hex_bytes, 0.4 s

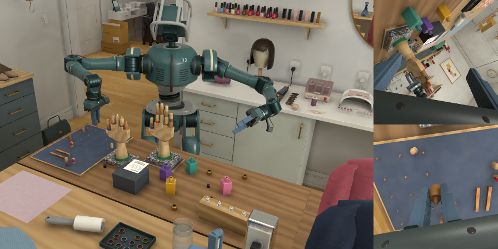R -418 791 1591, 0 100 0, -36 0 -93, 16. L 260 748 1482, -84 38 -40, 3 -70 -72, 100. Base. Camera 960, 1 45 89, 100 -3 0

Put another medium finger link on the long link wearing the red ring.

ABF8D044880B8028A7FEE80080080080080080017D800800800
